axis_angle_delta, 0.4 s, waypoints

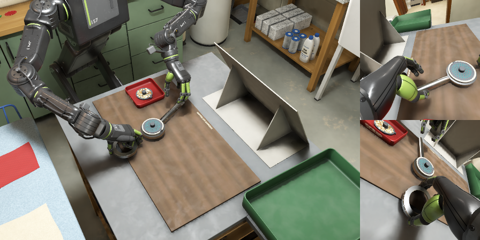R 563 -304 31, -1 -1 -100, 28 96 -1, 85, tips 15 -3 124, 24 97 126, 6 97 125, -10 43 56, -22 42 51. L 553 -40 88, 6 -39 -92, -99 -13 -2, 45, tips 15 -17 125, 24 -76 125, 6 -77 125, -10 -40 66, -22 -39 59. Base. Camera 1243 -719 1001, -47 49 -73, 72 69 0

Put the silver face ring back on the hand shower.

right position: 0.0 -0.1 -0.1; gripper: 7.1; thumb: 0.0 2.0 0.1; index: -0.1 -1.0 0.1; middle: 0.0 -1.0 0.0; ring: 0.0 0.0 0.0; little: 0.0 0.0 0.0
left position: -0.4 3.3 -1.6; rotation: -1.00 -0.02 0.06 6.7; gripper: 4.5; thumb: 0.0 0.0 0.0; index: -0.1 -0.1 0.0; middle: 0.0 0.0 0.0; ring: 0.0 0.0 0.0; little: 0.1 0.0 -0.1
base: 0.0 0.0 0.0
